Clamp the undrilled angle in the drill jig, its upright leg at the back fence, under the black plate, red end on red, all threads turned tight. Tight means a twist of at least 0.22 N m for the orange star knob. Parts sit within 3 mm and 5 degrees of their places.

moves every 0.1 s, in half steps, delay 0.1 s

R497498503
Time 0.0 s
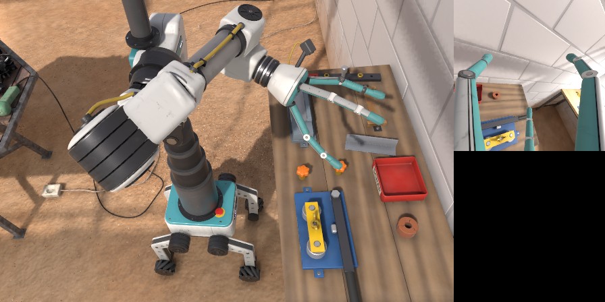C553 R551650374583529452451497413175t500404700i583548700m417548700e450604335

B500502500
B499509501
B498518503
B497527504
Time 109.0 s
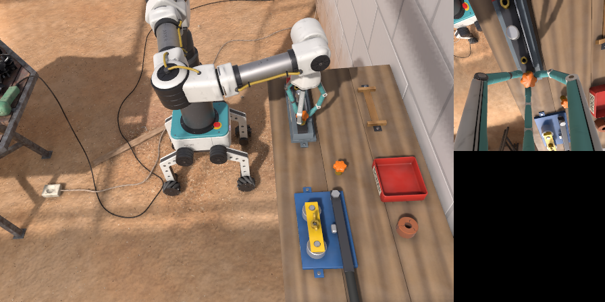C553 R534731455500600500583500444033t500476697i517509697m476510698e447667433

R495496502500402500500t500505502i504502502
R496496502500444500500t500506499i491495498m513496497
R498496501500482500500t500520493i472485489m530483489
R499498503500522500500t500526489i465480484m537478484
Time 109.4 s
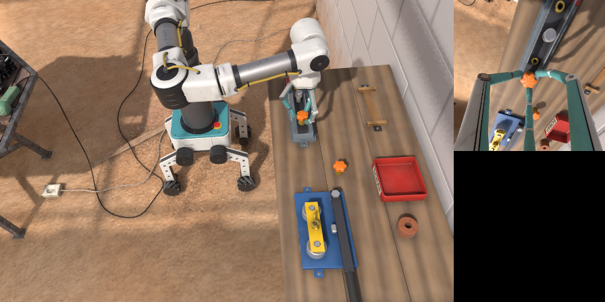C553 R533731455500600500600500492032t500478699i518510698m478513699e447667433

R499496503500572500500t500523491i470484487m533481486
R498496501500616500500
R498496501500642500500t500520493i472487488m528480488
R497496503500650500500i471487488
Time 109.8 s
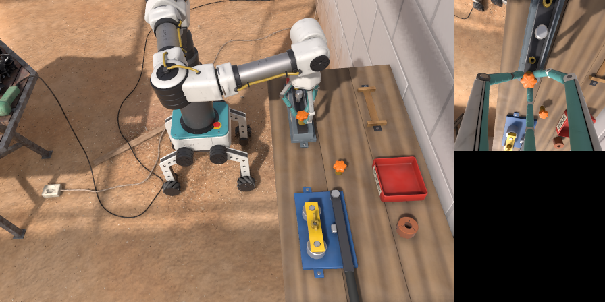C553 R533731455500600500589500454028t500480697i516507698m481514699e447667433

R497496503500654500500t500521492i469486486m529477486
R495496504500654500500t500525491i464484484m534474484
R495496504501654502500t500528489i460482480m537471480
R495496504501654502500t500529489i458481479m539470479
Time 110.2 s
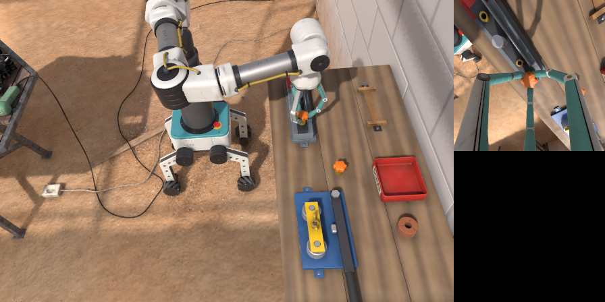C553 R534731455501600500522500402028t500480697i516507698m481514699e447667433

R494496505501654502500
R494496507500656500500m539469479
R493496508500656500500
R493496510500654500500
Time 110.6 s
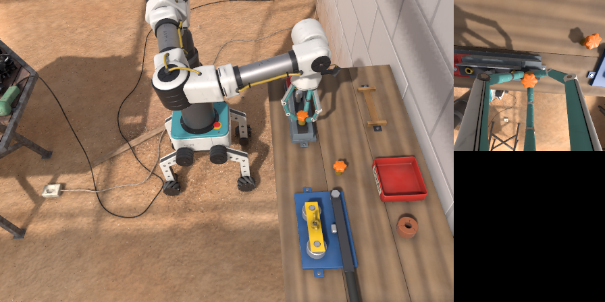C553 R534731454500600500439500421028t500480697i517507698m481513698e448668433

R495496509502654499500i457482479m537469479
R496496511502654499500
R496496511502654499500
R497496512500654500500i456484479m536468479
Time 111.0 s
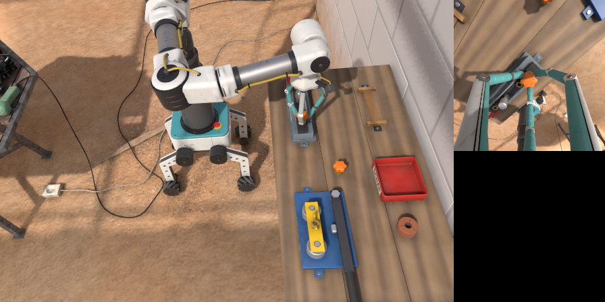C553 R533731454500600500400500497028t500480698i517506698m482513698e447668433

R499496512500654500500
R501496513500654500500e501494497
R501496513502654499500e498494501
R503496512501654497500e497494499
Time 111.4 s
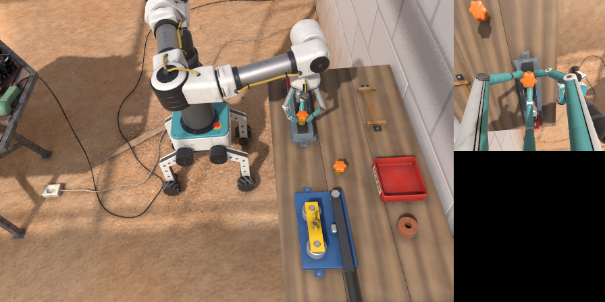C553 R533731454499600500426500567028t500479698i516507698m481512698e447668433

R502496510499654498500
R504496509499654498500i457485479m537468479
R505496506500654500500
R505496506499654498500t500519494i474490489m524481489
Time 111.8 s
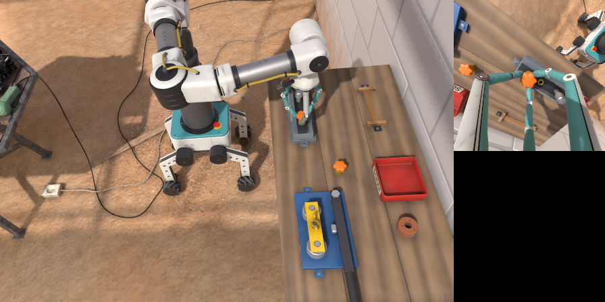C553 R532731455499600500515500599028t500479698i515507698m480510699e447667433

R504496505499656498500t500503499i496498499m505497499
R503496503499640498500t500499500i501500500m501502500
R503496501500602500500i502501500m500502500
R500498500502560499500t500499500i501502500m499501500
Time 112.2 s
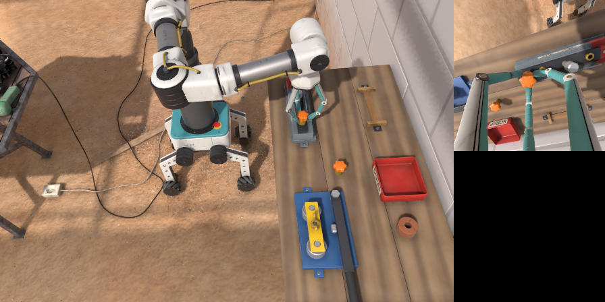C553 R533731455500600500584500554032t500476698i518506698m479512699e447667433

R498498501500528500500t500499500i501502500m498500500
Rm498500500
hold
Rt500501500
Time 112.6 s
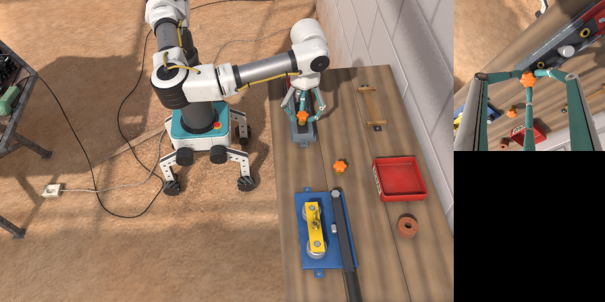C553 R533731455500600500592500538035t500475698i520508698m478513699e447667433

hold
R499496503500496500500
R499496503500460500500
R499496503500412500500
R498496501500372500500
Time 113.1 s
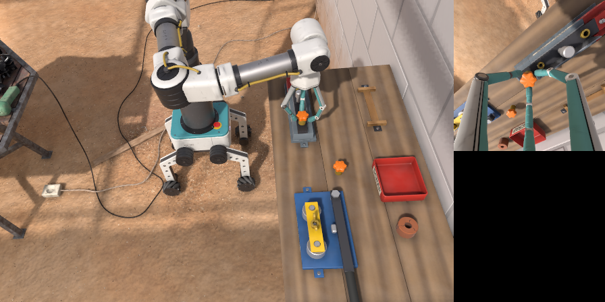C553 R533731455500600500591500542035t500476698i519508698m477513699e447667433

R498496501500352500500t500501499
R498496501500346500500
R499496503500344500500t500502499
R499496503500344500500
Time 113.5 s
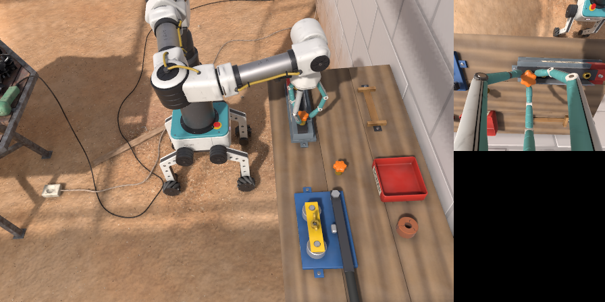C553 R533731455500600500525500597036t500475698i520509698m477513699e447667433

R499498503500344500500
R499498503500342500500i498498499
R499498503500342500500t500502500
R499496503502342499500i498497499
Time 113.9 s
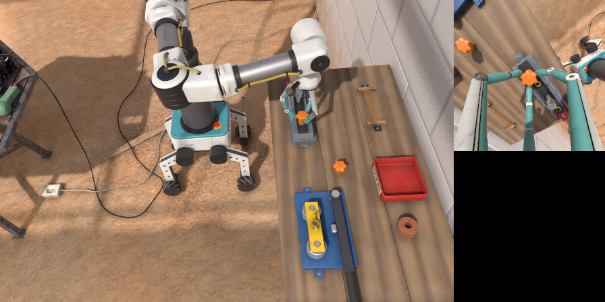C553 R533731455500600500440500580036t500476698i520511699m477513699e448668433

R498496501502344499500i497496499
R498496501500344500500
R499496503499344498500i497494499
R499496503499344498500
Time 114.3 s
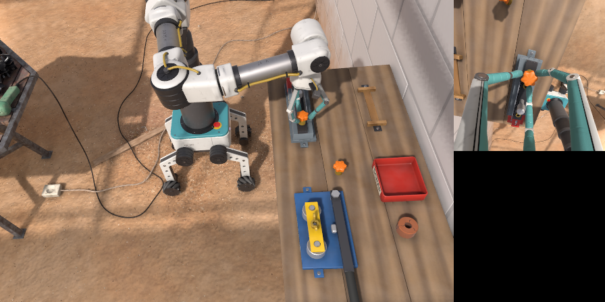C553 R533731454499600500400499504036t500476698i520510699m477513699e447668433

R499496503500344500500
R499496503500344500500t500499500i496495498
R497496503500342500500i495496498
R497496503500342500500
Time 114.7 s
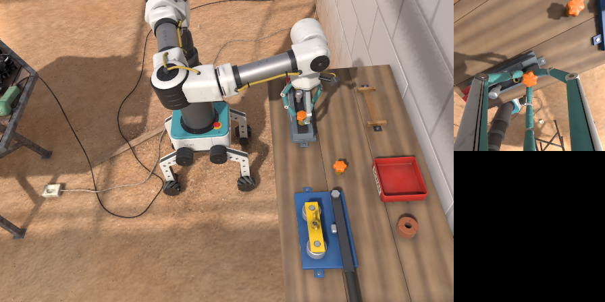C553 R533731454500600500434500425035t500477698i521508698m477513699e447668433

R497496503500344500500
R497496503500344500500i495497498
R497496503500344500500
R497496503500344500500
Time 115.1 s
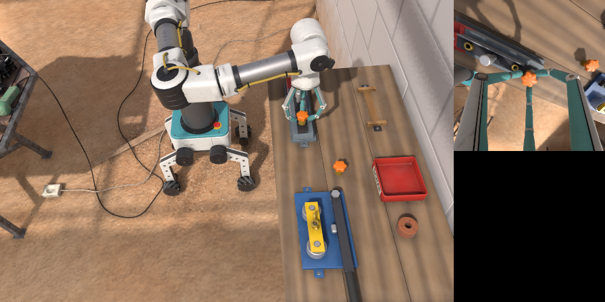C553 R534731454500600500517500401035t500476698i519509698m477513699e447667433

R497496503500344500500i496495499
R497498503500342500500
R497498503500346500500t500498502i500500501m501500501
R496496502500376500500t500496501i502502501m504498500
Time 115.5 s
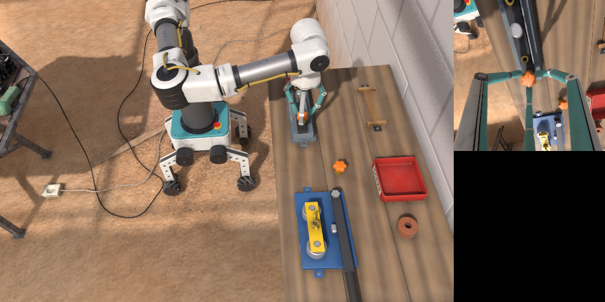C553 R534731454500600500587500451035t500476698i519509698m477513699e447667433

R496496502500418500500t500497501i502504501
R498496501500464500500i502502501m505497500
R499498503500500500500m504498500
R499498503500548500500t500510498i487493496m513493496
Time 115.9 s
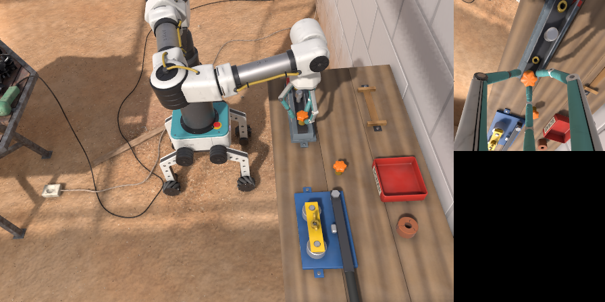C553 R533730454500600500600500494037t500472699i521512699m480511700e447667433

R497498503500596500500t500524493i471483488m528484488
R497498503500632500500t500534487i458476478m542476477e499494498
R497496503500648500500t500529488i461479480m539476479
R497496503500652500500t500527489i461479480
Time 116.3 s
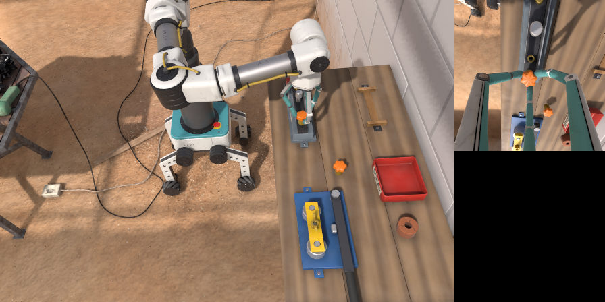C553 R533731454500600500589500454028t500479698i518509698m483511699e447667433

R497496503500654500500t500521493i467483485m531479485
R497496503500654500500t500518495i470485488m528480487
R498496505500656500500
R500496504500656500500t500520493i468484486m530479485
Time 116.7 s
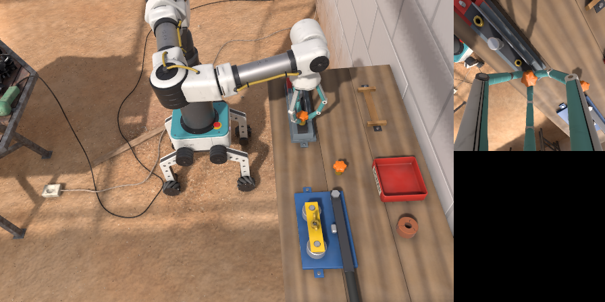C553 R533731454500600500511500401028t500479697i518509698m483511699e447667433

R500496504500656500500t500524491i464482483m534477482
R500496504500654500500t500527490i460480480m538475479
R500496504500654500500t500528489i458478479m540474478
R500496504500654500500
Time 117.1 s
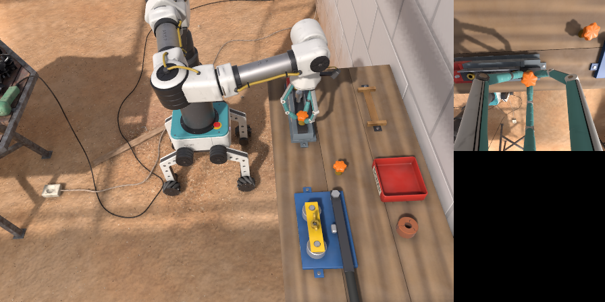C553 R533731454500600500430500428028t500479697i517510698m483511699e447667433

R500496504500654500500
R499496503499656498500
R499496503499656498500
R499494503499656498500i458479479
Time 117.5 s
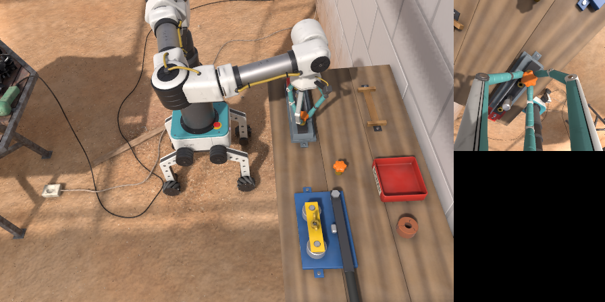C553 R533731454499600500400499497028t500479697i518510698m483511699e448668433

R499496503500654500500
R499496503500654500500
R499496503500654500500
R499496503499656498500t500526490i459481479m538474479
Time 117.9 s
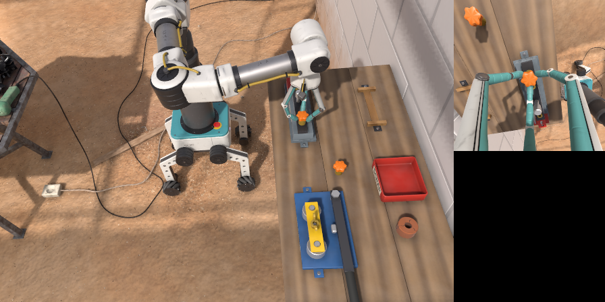C553 R533731454500600500434499575028t500479697i517510698m483511699e447667433

R499496503499656498500t500518494i468486486m529479486
R499496503500656500500t500519494i467486486m530479485
R499496503500654500500t500518494i470487487m528481487
R499496503500654500500t500508498i487494496m512492496
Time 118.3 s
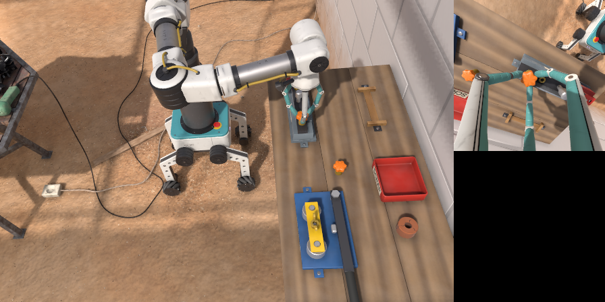C553 R533731454500600500527499596028t500479697i517510698m483511699e447667433

R499496503498652501500t500501500i501500500m500501500
R498496501500622500500t500499500i501501500m499501500
R498496501500582500500t500499500i501501500m499501500
R499496503500542500500t500499500i501501500m499500500
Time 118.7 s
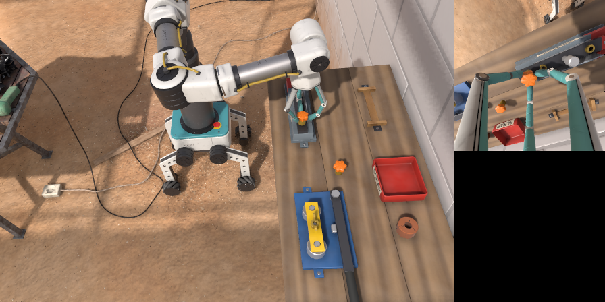C553 R533731454500600500587500548033t500477698i520510699m481513699e447667433

Ri500501500m499500500
hold
Rt500499499
hold
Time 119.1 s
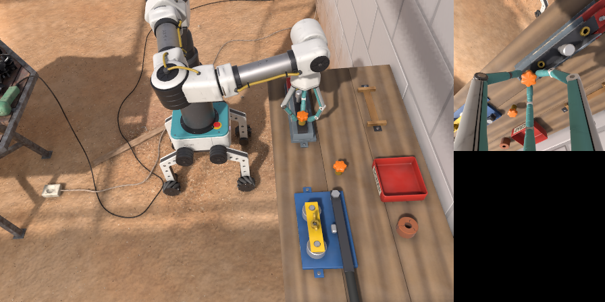C553 R534731454500600500593500537035t500475698i520511699m481513699e447668433

Rt500500499
hold
R496498502500496500500
R496496502500460500500
R496496502500412500500
R497496503500372500500t500502501
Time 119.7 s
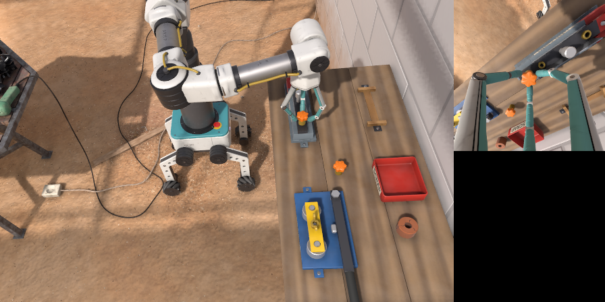C553 R533731454500600500588500547035t500475697i520512699m480513699e447668433

R499498503500352500500t500501501i502501500m497501500
R499498503500346500500
R499498503500344500500i502501500e497494497
R496496502500344500500
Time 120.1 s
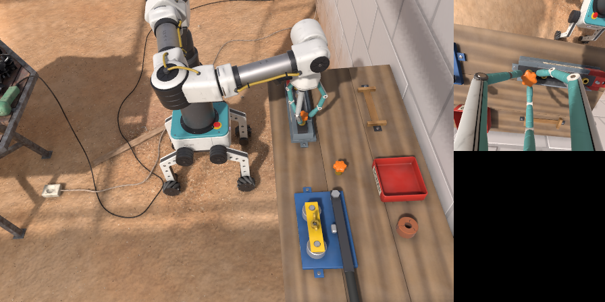C553 R533731454500600500515500599038t500476698i522512699m478514699e447668433

R496496502499344498500
R497496503500344500500t500499501i501501500m499500500
R499498503500344500500t500498501
R499498503500344500500t500498501
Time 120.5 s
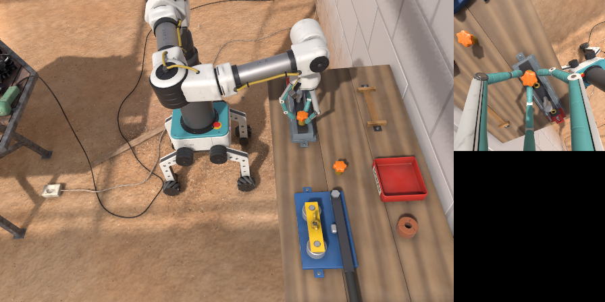C553 R533731454500600500441500581039t500475698i523513699m477514699e447667433

R499498503500344500500t500498501i501500501m499500500
R496496502499344498500i501500501
R497496503500342500500
R496496502500342500500t500499500
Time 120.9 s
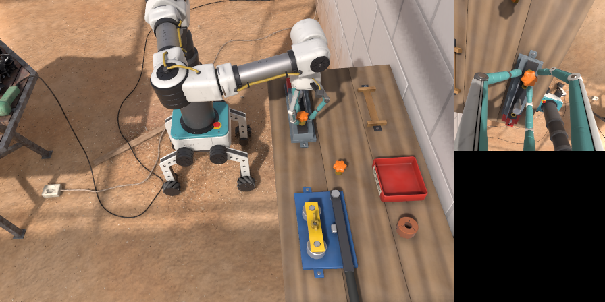C553 R533731454500600500400500494042t500473699i524514700m476514699e447667433

R499498503500344500500
R498498501502344499500
R499498503502344499500
R498496501500344500500
